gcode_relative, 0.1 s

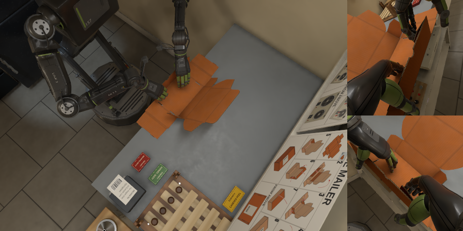R 442 -24 857, -20 20 -96, 94 31 -13, 63, tips 15 8 124, 21 87 126, 4 85 125, -12 86 122, -27 88 109. L 474 125 819, -3 3 -100, -73 68 4, 96, tips 15 10 124, 21 -103 125, 5 -104 125, -13 -103 122, -28 -102 103. Base. Camera 802 -403 1982, -17 27 -95, 80 60 3

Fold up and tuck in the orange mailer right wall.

T1 G91 G1 X11.8 Y-13.6 Z-1.6 A3.5 B-2.5 C-4.1 S62.5
